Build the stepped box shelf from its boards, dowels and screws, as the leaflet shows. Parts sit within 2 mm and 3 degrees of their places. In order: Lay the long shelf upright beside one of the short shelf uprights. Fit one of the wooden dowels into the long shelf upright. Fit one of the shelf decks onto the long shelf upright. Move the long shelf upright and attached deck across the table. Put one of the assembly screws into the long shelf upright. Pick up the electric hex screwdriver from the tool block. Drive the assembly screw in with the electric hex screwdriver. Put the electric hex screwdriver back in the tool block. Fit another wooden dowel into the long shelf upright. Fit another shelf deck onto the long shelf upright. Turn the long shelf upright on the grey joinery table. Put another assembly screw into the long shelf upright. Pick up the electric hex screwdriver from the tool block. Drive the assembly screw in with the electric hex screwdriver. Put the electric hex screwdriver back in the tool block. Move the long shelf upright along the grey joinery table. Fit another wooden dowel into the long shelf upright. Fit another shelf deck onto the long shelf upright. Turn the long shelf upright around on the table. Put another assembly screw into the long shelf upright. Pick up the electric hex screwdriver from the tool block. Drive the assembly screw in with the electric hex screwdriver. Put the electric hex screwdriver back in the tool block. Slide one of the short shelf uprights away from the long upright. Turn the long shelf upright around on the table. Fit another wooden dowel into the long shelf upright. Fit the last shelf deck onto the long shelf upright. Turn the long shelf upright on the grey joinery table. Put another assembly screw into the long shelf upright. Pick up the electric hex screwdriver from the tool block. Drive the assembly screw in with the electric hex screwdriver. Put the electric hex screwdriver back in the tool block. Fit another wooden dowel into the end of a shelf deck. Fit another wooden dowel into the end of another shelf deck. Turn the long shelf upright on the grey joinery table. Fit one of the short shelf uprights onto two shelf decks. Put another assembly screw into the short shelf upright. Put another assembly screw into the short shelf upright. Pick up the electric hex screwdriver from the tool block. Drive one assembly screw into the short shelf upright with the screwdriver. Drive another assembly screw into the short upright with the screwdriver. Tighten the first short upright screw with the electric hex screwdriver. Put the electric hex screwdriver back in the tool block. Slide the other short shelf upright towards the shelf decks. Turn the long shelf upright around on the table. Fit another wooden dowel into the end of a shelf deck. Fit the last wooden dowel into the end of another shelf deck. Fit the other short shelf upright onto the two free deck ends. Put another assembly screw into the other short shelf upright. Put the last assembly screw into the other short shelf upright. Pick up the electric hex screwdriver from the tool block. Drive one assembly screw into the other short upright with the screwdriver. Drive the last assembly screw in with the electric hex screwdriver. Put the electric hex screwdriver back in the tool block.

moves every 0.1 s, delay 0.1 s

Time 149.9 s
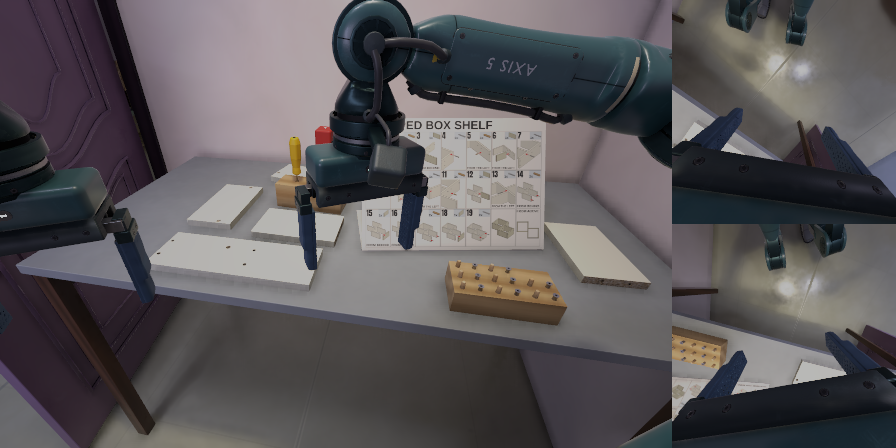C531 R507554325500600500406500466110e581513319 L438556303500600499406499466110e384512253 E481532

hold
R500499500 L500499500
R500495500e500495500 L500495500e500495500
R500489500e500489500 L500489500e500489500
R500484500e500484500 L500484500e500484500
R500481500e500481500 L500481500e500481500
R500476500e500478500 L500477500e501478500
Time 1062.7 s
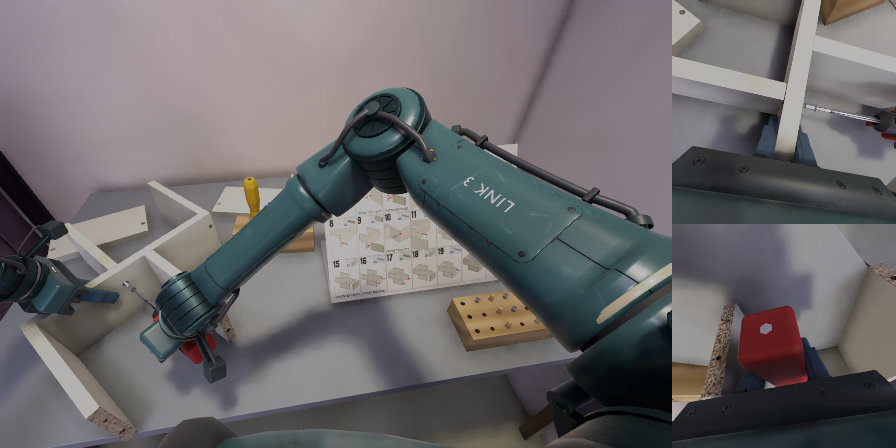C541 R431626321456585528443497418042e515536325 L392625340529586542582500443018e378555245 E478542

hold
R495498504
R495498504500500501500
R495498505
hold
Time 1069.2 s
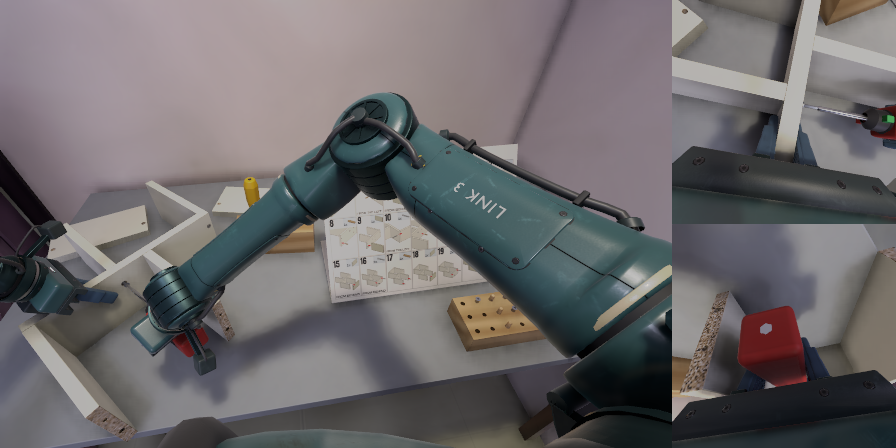C541 R427626323456585529444500417042e512537323 L391625340529586542582500443018e378555245 E478542

R495498505
R495498505
hold
hold
R495498504
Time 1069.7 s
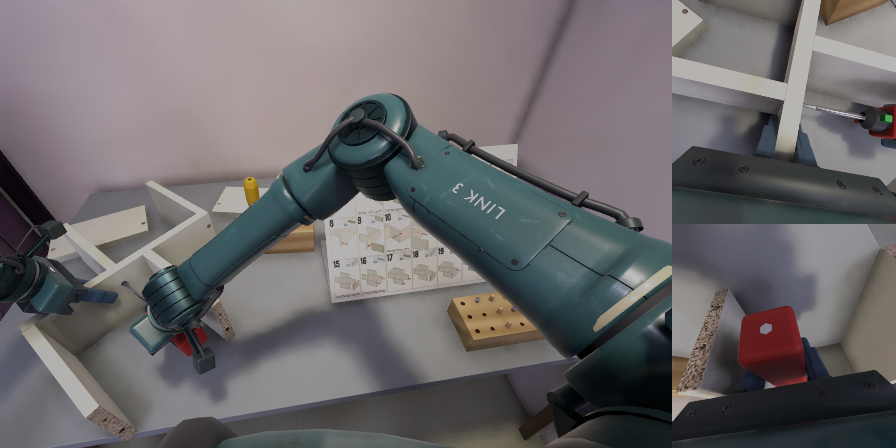C541 R427626324456585530444500417042e512537323 L391625340529586542582500443018e378555245 E478542

R495498504
hold
R495499504
hold
hold
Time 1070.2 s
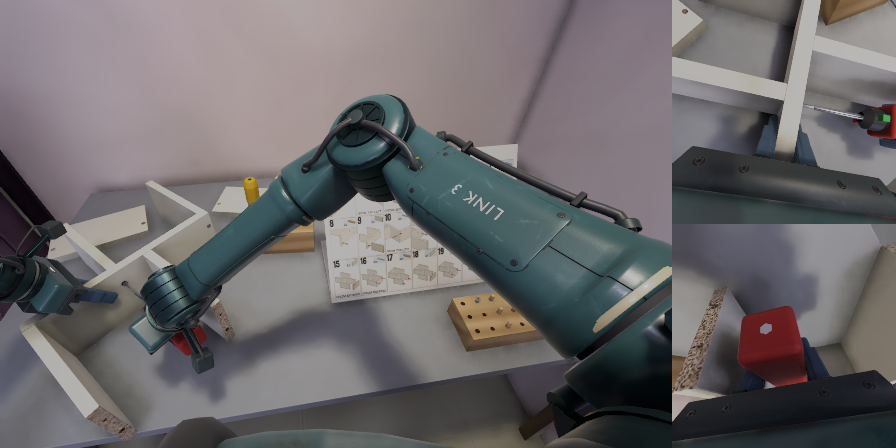C541 R426626324456585530444500417042e511537322 L391625340529586542582500443018e378555245 E478542

hold
R497498503
hold
hold
hold
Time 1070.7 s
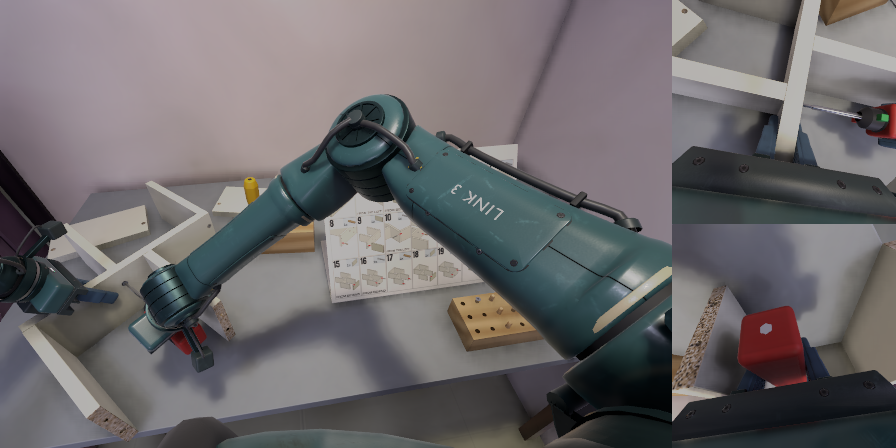C541 R426626325457585530444501417042e511537322 L392625339529586542582500443018e378555245 E478542

L509500497
hold
L509500497
hold
hold
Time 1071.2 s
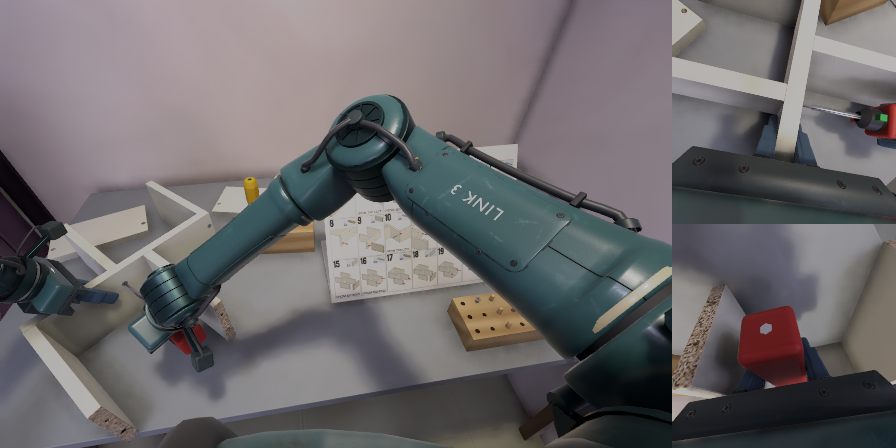C541 R426626325457585530444500417042e511537322 L392625339529586542583500444018e377554245 E478542

hold
hold
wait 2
R496499503
hold
hold
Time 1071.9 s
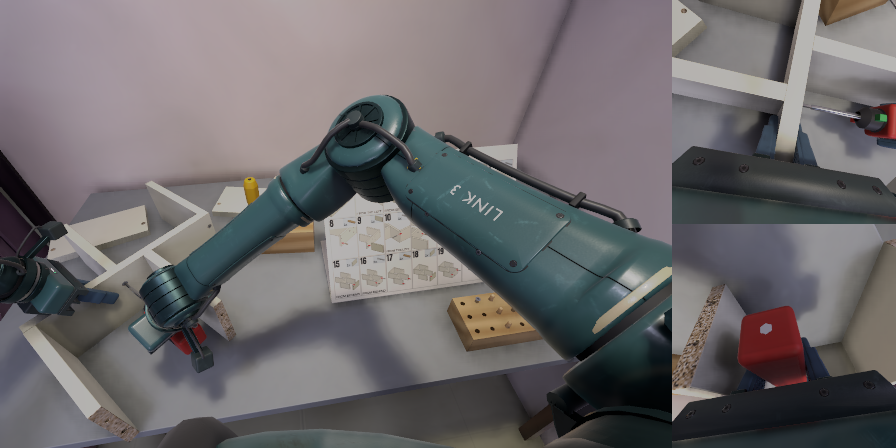C541 R426626325457585530444501417042e511537322 L392625339529586542583500444018e377554245 E478542

hold
R495498504
hold
hold
L509500497
hold
hold
hold
hold
L510500497
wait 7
R497499503 L508500498
R498499501 L506500499500503499500
R500499500 L505500500500502499500
R501499499 L503500501500501499500
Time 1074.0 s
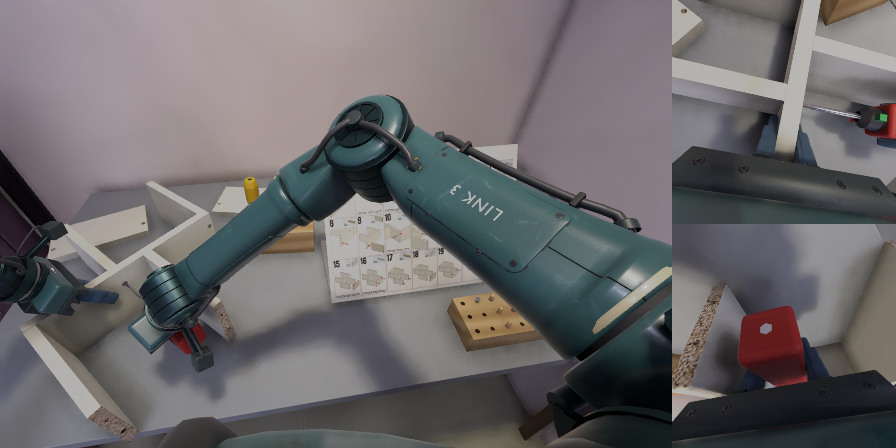C541 R426626325457585530444501417042e511537322 L392625339529586542582500443018e377555245 E478542

R502499499498501502500
R501499499499501501500
R501499499500501500500
R502499500501501499500e501503502
R504499499e505506503
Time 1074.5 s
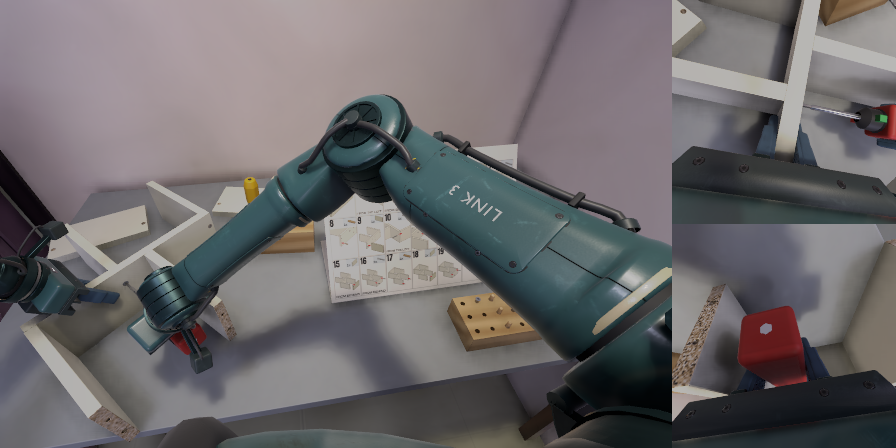C541 R426626325458585532443503418042e510537322 L392625340529586542582500443018e377555245 E478542

R505499498501500500500e507505504
R505499498e505503503
R505499496
R504499496
R504499497
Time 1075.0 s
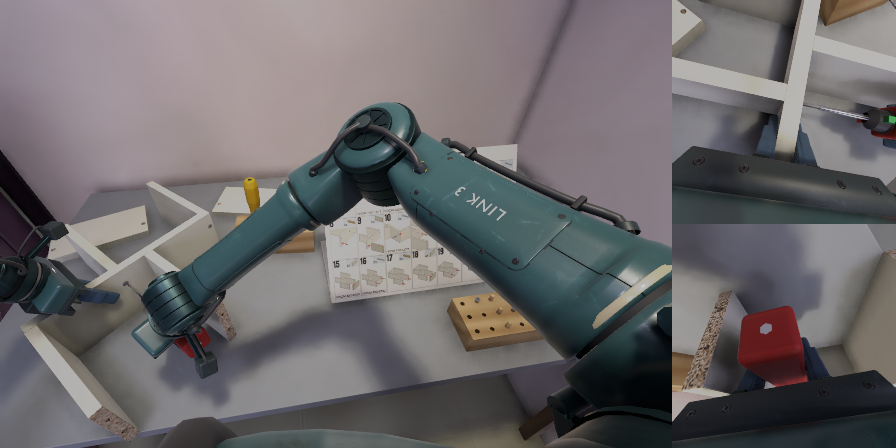C541 R428626323458585532443503418042e513539324 L392625340529586542582500443018e377555245 E478542

R503499498
hold
hold
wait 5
R507495495 L502500501500501500522
R513488491
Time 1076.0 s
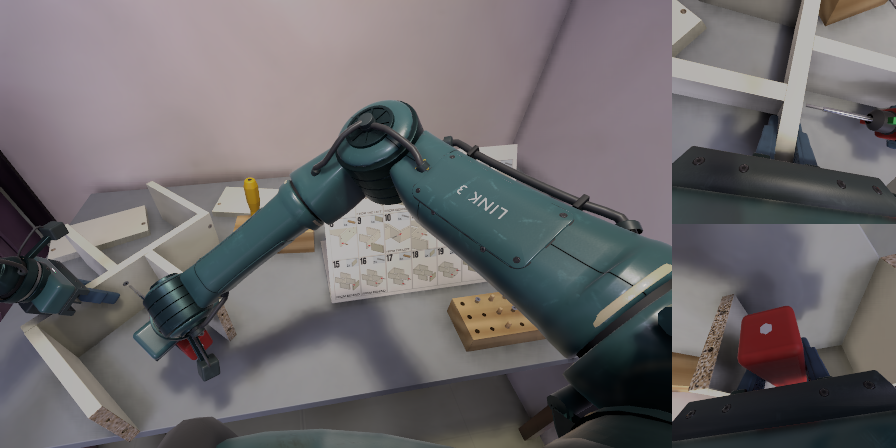C541 R430626322458585532443504418042e513539324 L392625340529586542582500443019e377555245 E478542

R513476491
R510467493
R506469495
R504477497 L500498500
R502488498 L500487500
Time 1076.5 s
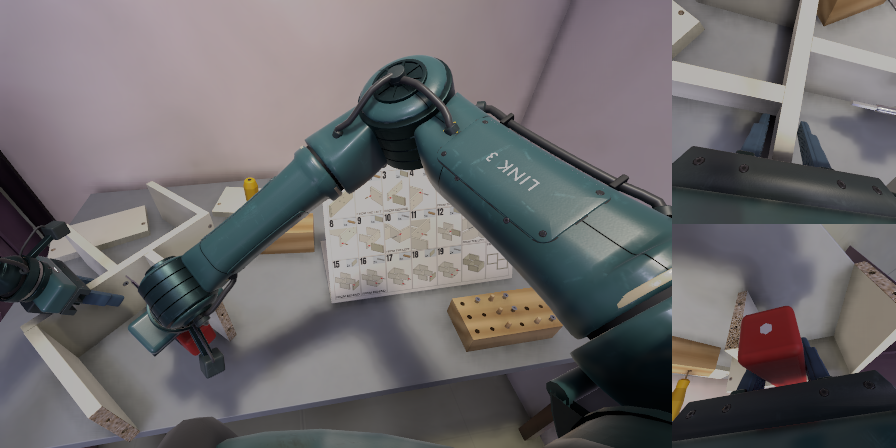C541 R435613319458585533443504418042e519529326 L392625340529586542582500443040e378555246 E478542

L499474500
L499462500
R500499500 L500457499
L500462499
L500473500
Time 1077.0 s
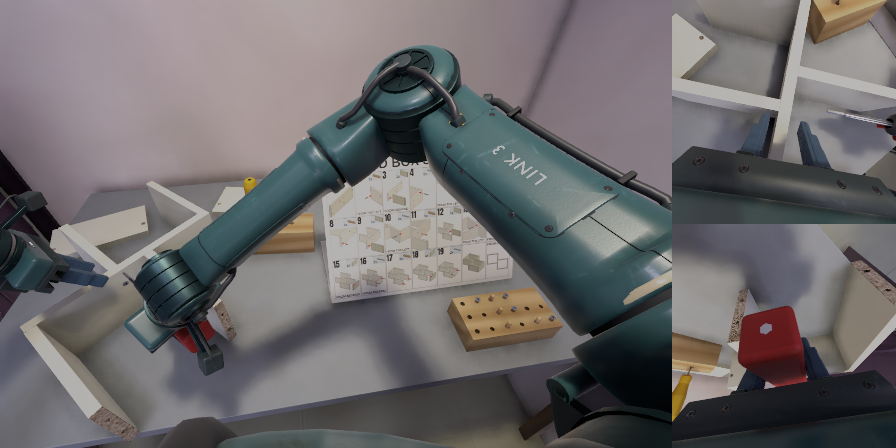C541 R435611318458585532443504418042e519527326 L392611340529586542582500443040e375548243 E478542

L500486500
L501495500
hold
hold
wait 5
R507492498497508502500 L500500500
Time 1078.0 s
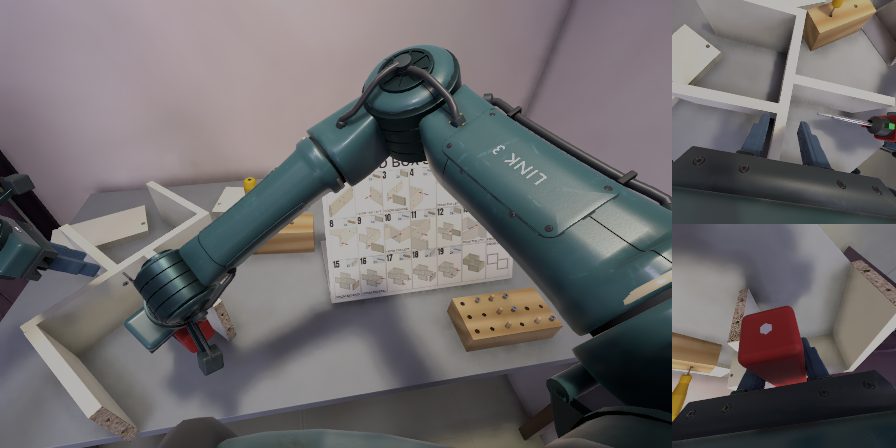C541 R435611318458585532443504418042e519527326 L392603340529586542582500443040e375545243 E478542

R515484496493516504500
R521478495489522505500
R525475493487526506500
R526475492487529507500
R527476492487529507500
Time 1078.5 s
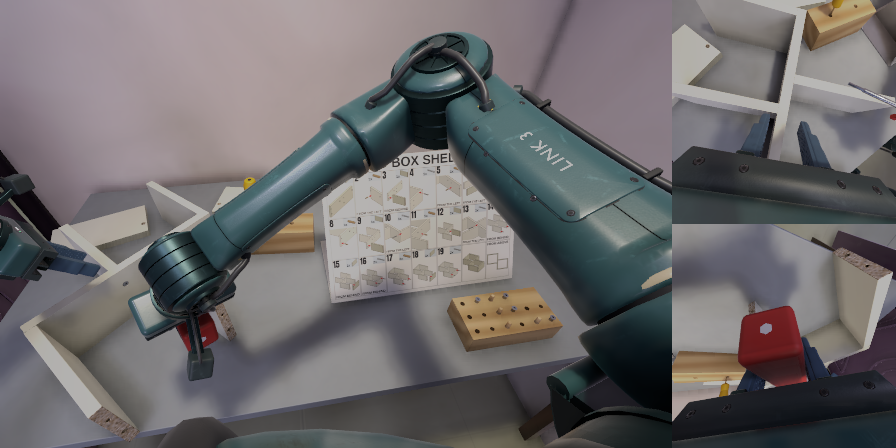C541 R442604317461586532425491435042e527525329 L392603340529586542582500443040e375545243 E478542

R527478492486529507500e524491504
R527479492486529507500 Le500498501
R527481492486529507500
R527482492486529506500
R527484491486529506500
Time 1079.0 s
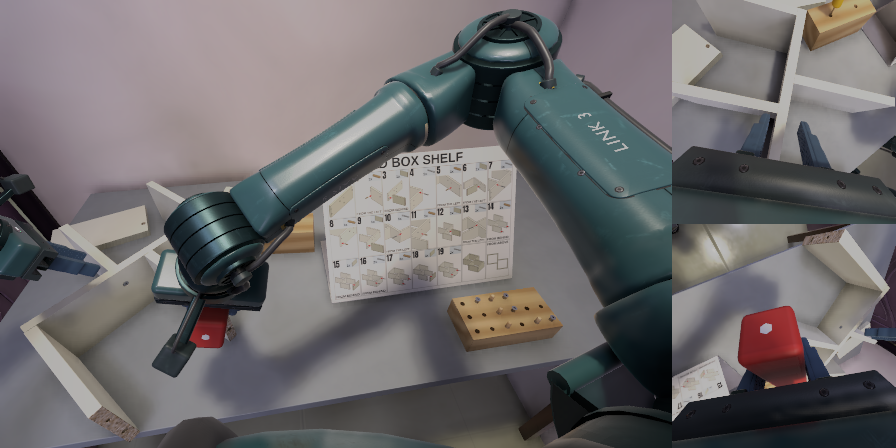C541 R459591312467590529406467494042e541521332 L392603340529586542582500443040e375545243 E478542

R526485491487529507500
R526486492487529507500
R525488492487528506500
R520491493489522505500
R514493495492516503500
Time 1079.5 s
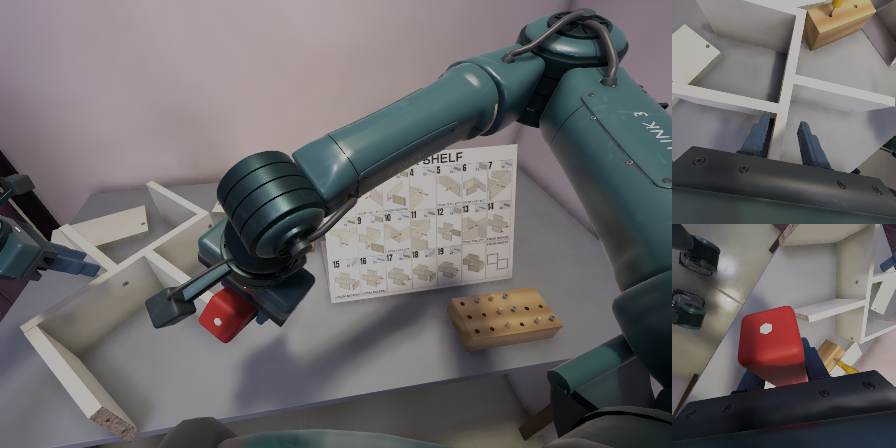C541 R471584308469592523420462546042e555522332 L392603340529586542582500443040e375545243 E478542

R507496497496509502500
hold
hold
hold
hold
R493485503500507502500
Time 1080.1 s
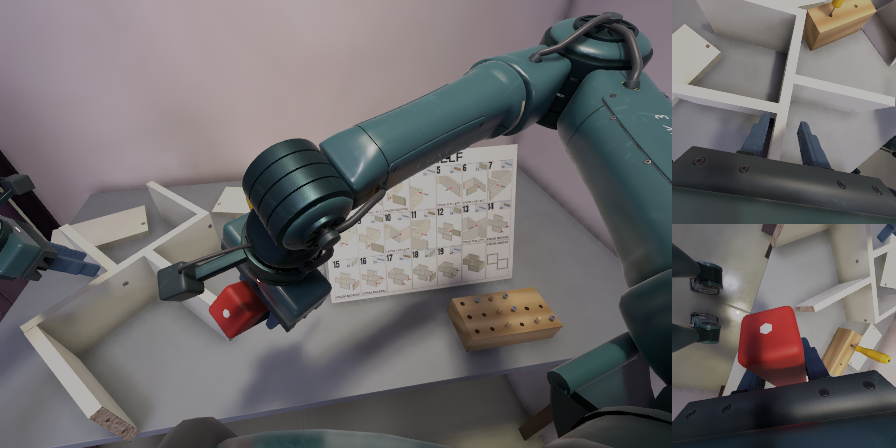C541 R477582306469593520433464565042e559522332 L392603340529586542582500443040e375545243 E478542

R485469507500516504500e489481497
R478456511500523507500e483474494
R472450515500528510500e480473492
R469450518500531512500e477474491
R467455521500531513500e475477490
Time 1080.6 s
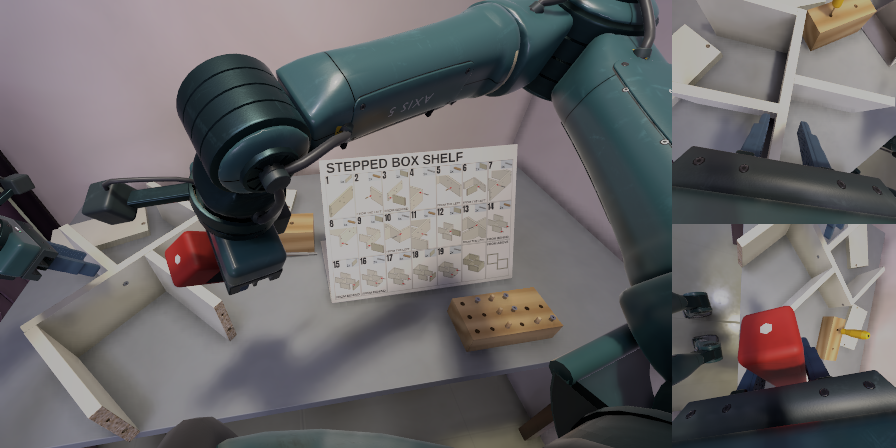C541 R468565311468590530461459582042e552512330 L392603340529586542582500443040e375545243 E478542

R466462524501531514500
R467469526501531516500
R467477527502530517500
R468486528502529518500
R469496530502528520500
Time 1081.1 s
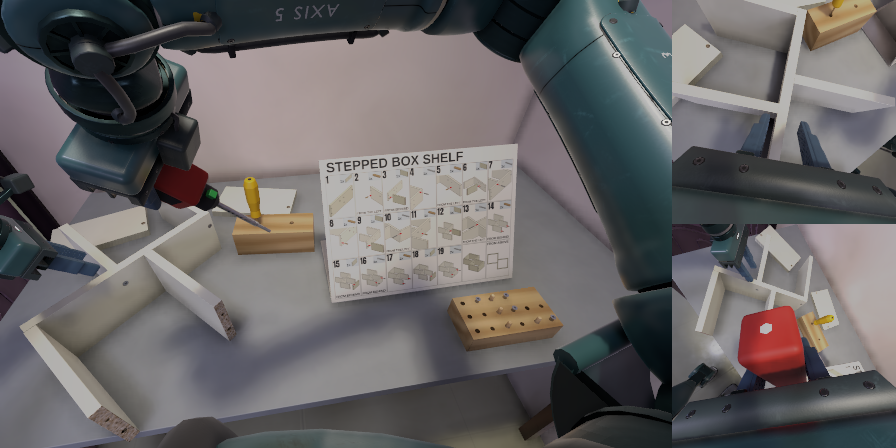C541 R451547322468582547518457588042e538504325 L392603340529586542582500443040e375545243 E478542

R470505531503527521500
R471516532503526522500
R472526532503524523500
R475536531504522524500
R479542528504520523500
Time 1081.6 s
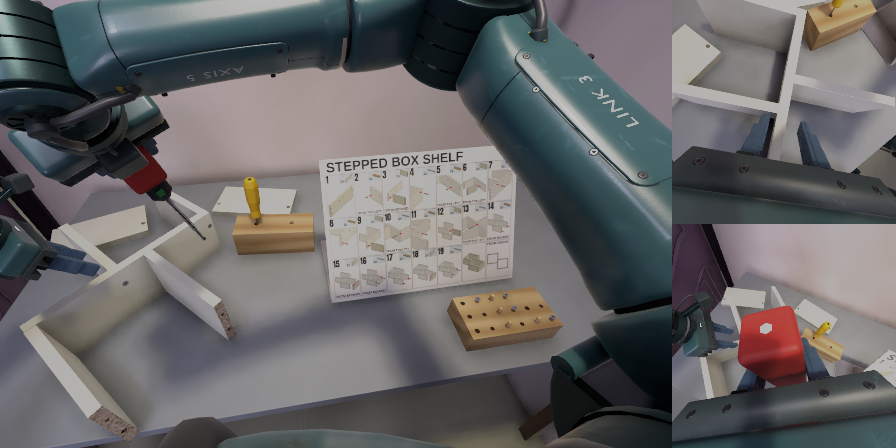C541 R433551340468566568577476560042e523510323 L392603340529586542582500443040e375545243 E478542

R484539522503515519500
R490530515502510514500e489522500
R496516507501505507500
hold
R501501500500500500500
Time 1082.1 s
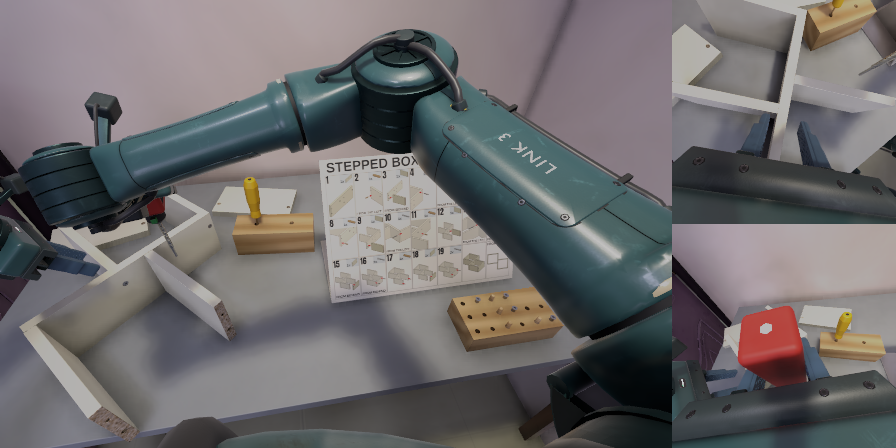C541 R425567350469553578593500537042e515524323 L392603340529586542582500443040e375545242 E478542

hold
hold
hold
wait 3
R511503509500502500500
R523507519500504500500
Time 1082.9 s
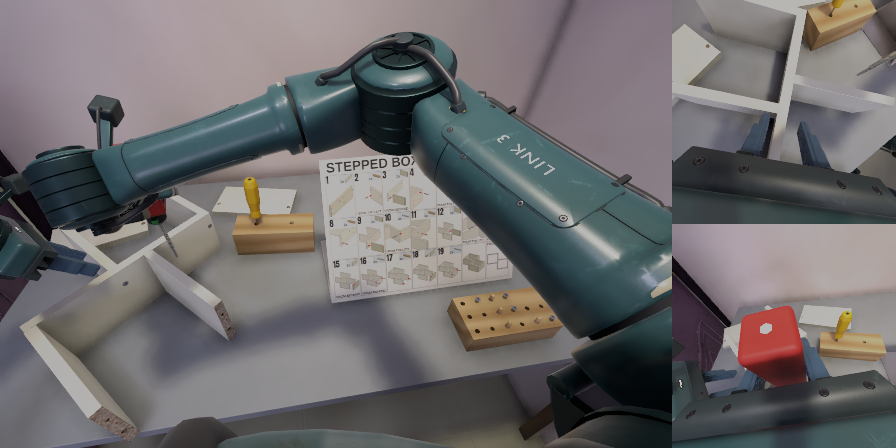C541 R425568351469553579593500537042e515524323 L392603340529586542582500443040e375545243 E478542

R533511528500506500500
R539512533500508500500
R543513536501509500500
R543514536501508500500e529505510
R543514536500508500500e528503508
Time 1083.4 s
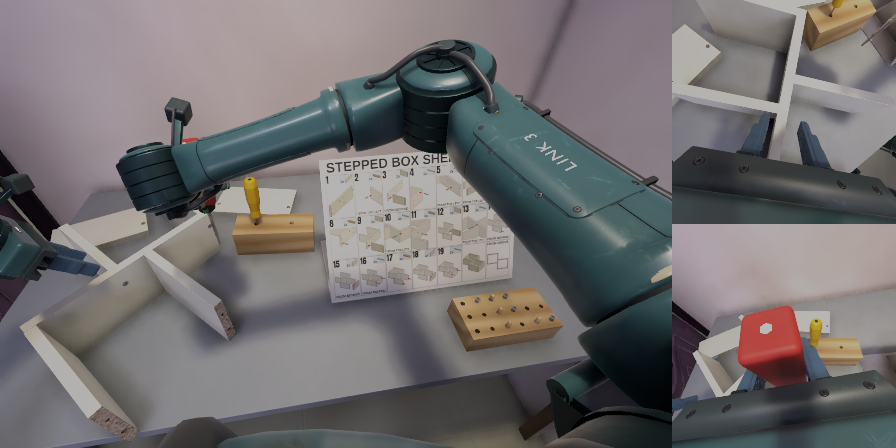C541 R443574366478553582597500526042e528527330 L392603340529586542582500443040e375545243 E478542

R542513535500508500500e528506507
R543513535500508500500e526508506
R541513535500508500500e523505504
R533512533500507500500
R522511529500504500500
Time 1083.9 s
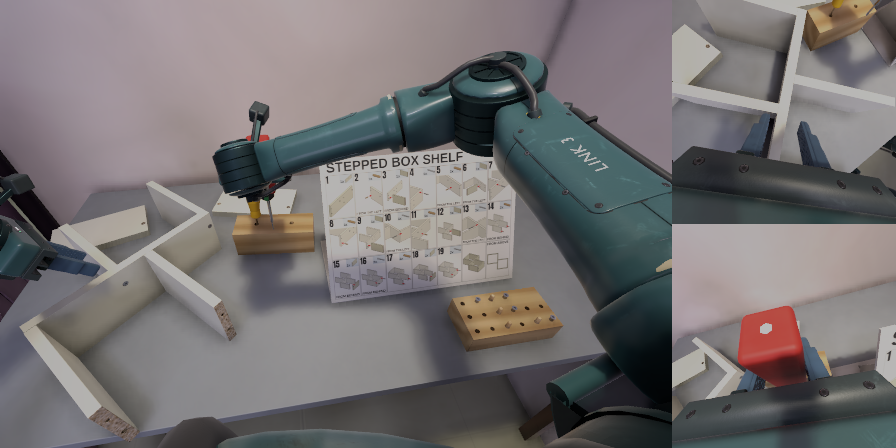C541 R463581384489553584599500513042e543530333 L392603340529586542582500443040e375545243 E478542

R511509525501502500500
R503507521
R499504512
R499500503500500500500
hold
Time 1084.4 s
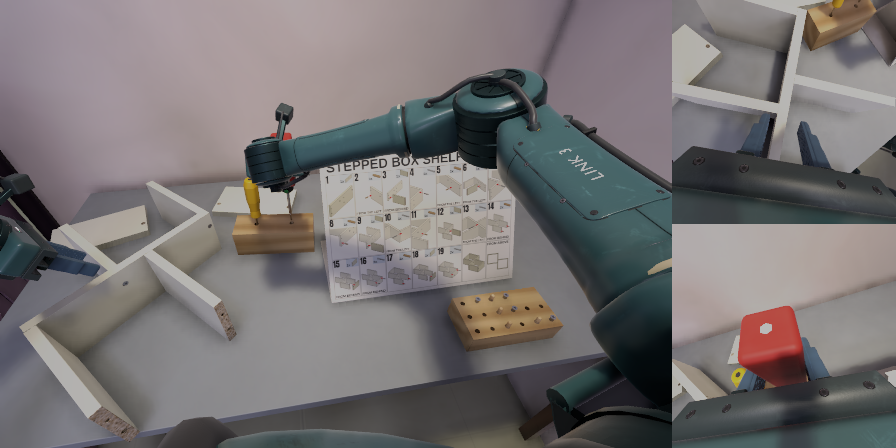C541 R471586399494552585600500507042e544534333 L392603340529586542582500443040e375545242 E478542

hold
R500503500
R500508500
R500510500
R500509500
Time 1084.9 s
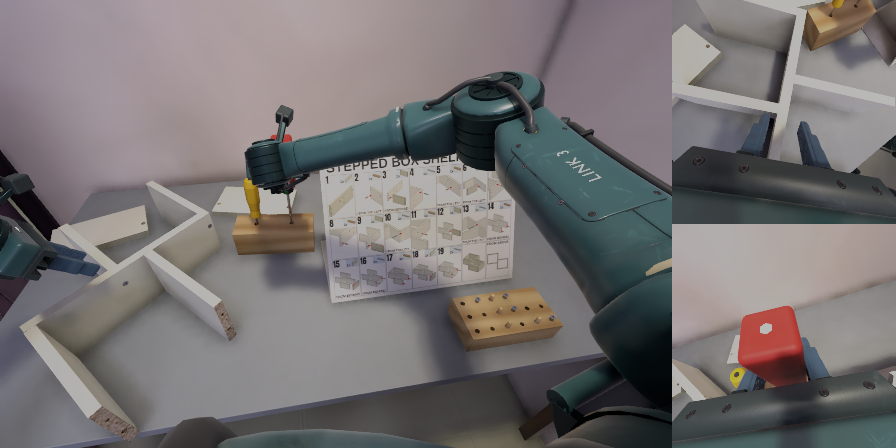C541 R471587399494552585600500507042e544535334 L392603340529586542582500443040e375545243 E478542

hold
R500503499
R500503500499499500500
hold
hold
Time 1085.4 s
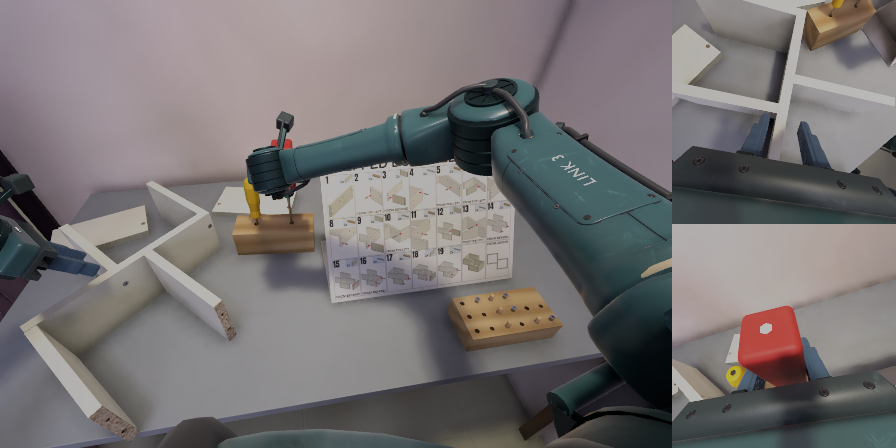C541 R471590399494552585600500507042e544536334 L392603340529586542582500443040e375545243 E478542

R500503499
hold
hold
R500498498
R499499497
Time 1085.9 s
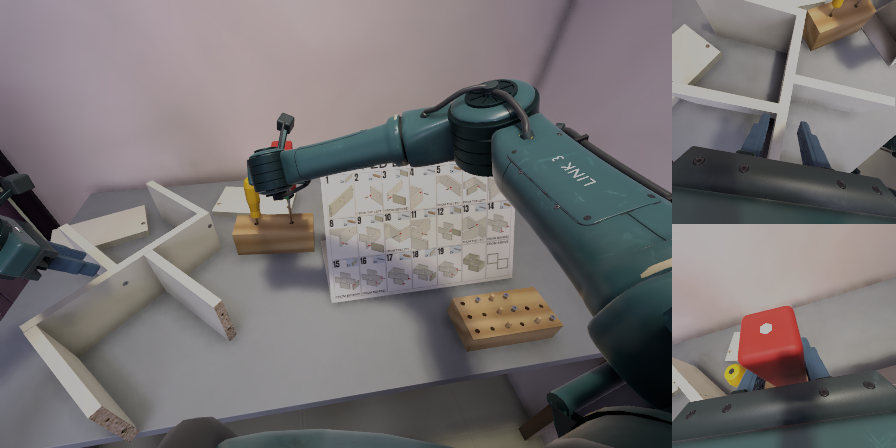C541 R471591399494553585600500507042e544536334 L392603340529586542582500443040e375545243 E478542

R499499497
R499499497
hold
hold
hold
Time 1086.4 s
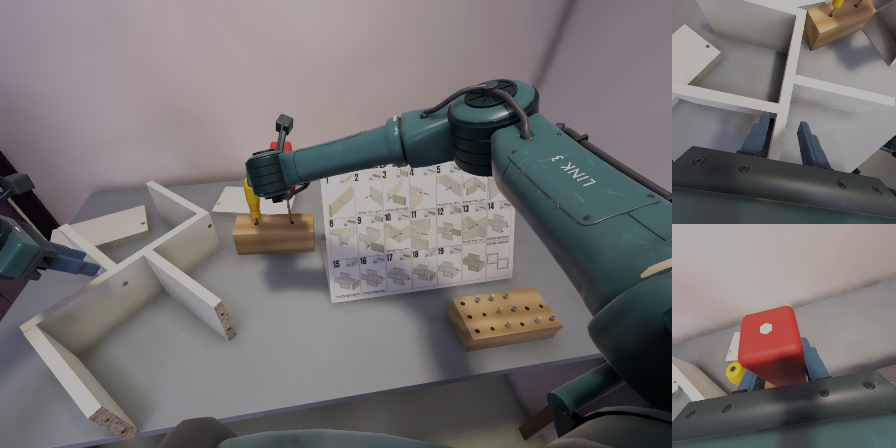C541 R471591398494552585600500507042e544536334 L392603340529586542582500443040e375545243 E478542

R500505499
R500511500
R501518500
R501521500
R500520499e495508499
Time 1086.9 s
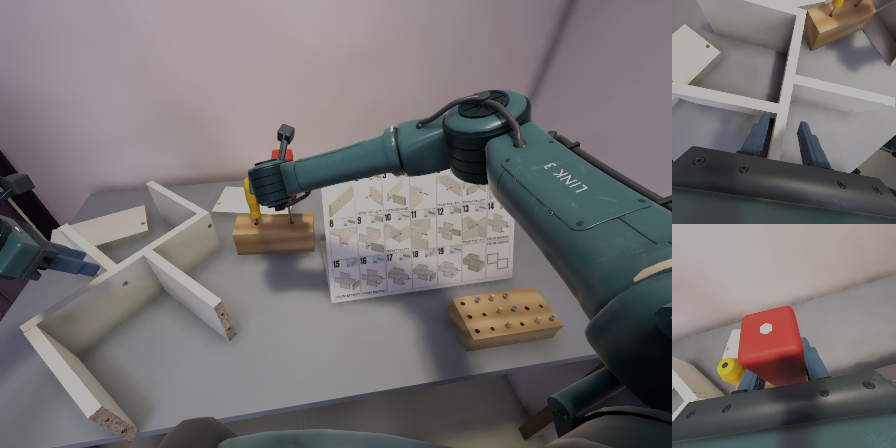C541 R471595398494552585600500507042e543539334 L392603340529586542582500443040e374545243 E478542

R501527499
R501532500
R499520501
R500500500
hold
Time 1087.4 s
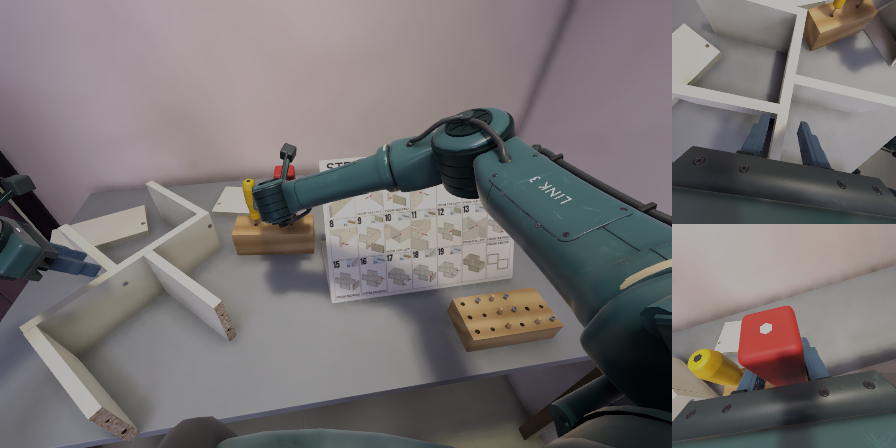C541 R471605398494553585600500507042e541544333 L392604340529586542582500443040e375545243 E478542

hold
R500500500500500500528
hold
hold
hold
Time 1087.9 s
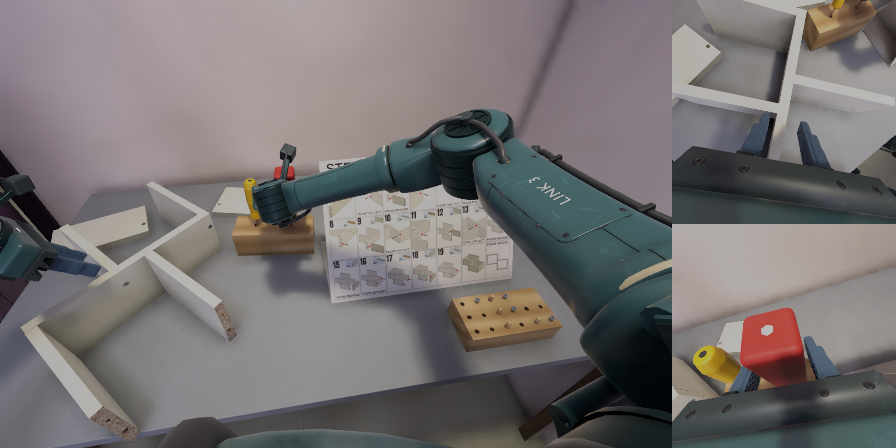C541 R471605398494553585600500507060e541544333 L392603340529586542582500443040e375545243 E478542

hold
hold
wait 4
R500500498
R501500488
R501499478
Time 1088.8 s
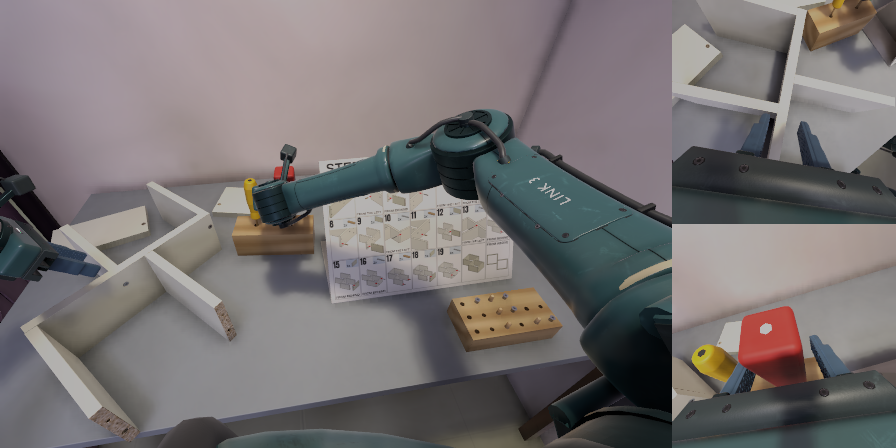C541 R471605398494553585600500507070e541544333 L392604340529586542582500443040e375545243 E478542

R501499472
R501498469
R502493465e504492501
R502489462e503490501
R502489465e502491501
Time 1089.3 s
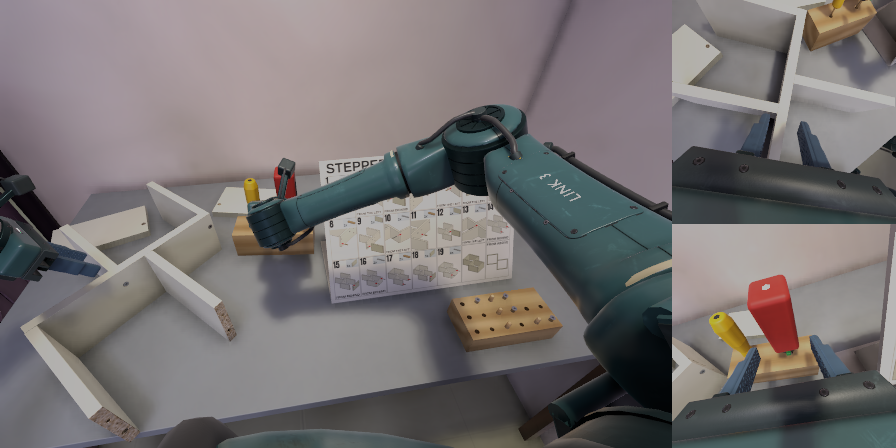C541 R472604382493553585600500508070e544542334 L392604340529586542582500443040e375545243 E478542

R501492473500501500500 Le500500501
R501495485
hold
hold
hold
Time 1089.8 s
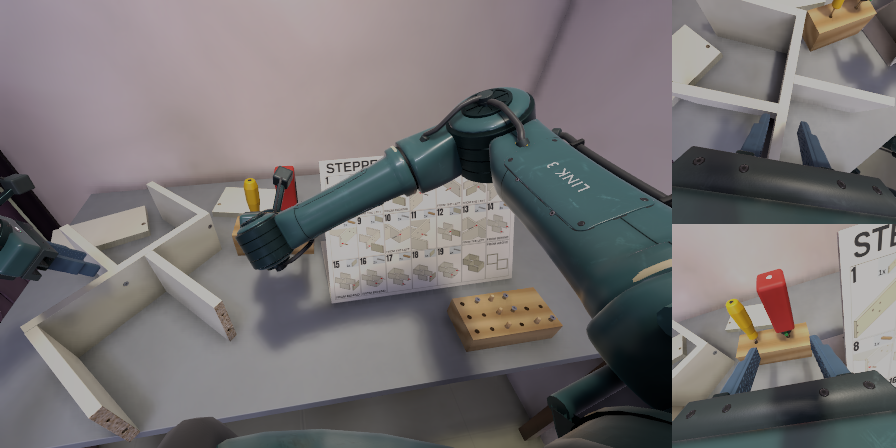C541 R473600371494553585600500507070e544539334 L392603340529586542582500443040e374545243 E478542

hold
hold
R501496489494499503500
R502493477488498506500
R504497467483497508500
R505506462480496509500
